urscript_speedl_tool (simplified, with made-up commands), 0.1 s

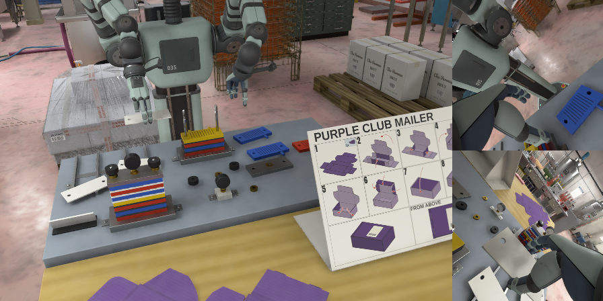R -259 459 1039, 0 100 0, 27 0 -96, 57, tips 12 5 104, 20 74 105, 5 75 105, -9 36 48. L 22 486 1206, -1 100 0, 44 0 -90, 68, tips 13 1 104, 20 -79 105, 5 -80 106, -8 -34 56. Base. Camera 648, -2 49 87, 100 4 0

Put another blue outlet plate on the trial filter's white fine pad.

right: speedl(in_tool([0.244, -0.072, -0.009, 0.00, 0.00, 0.00]), a=5)
right: rq_move(120)
right: set_thumb([0.000, 0.000, 0.000])
right: set_index([0.000, 0.000, 0.000])
right: set_middle([0.000, 0.000, 0.000])
right: set_ring([0.000, 0.000, 0.000])
left: speedl(in_tool([0.111, -0.006, 0.205, 0.02, -0.05, -0.07]), a=5)
left: rq_move(41)
left: set_thumb([0.000, 0.000, 0.000])
left: set_index([0.000, 0.000, 0.000])
left: set_middle([0.000, 0.000, 0.000])
left: set_ring([0.000, 0.000, 0.000])
set_base([0.000, 0.000, 0.00])
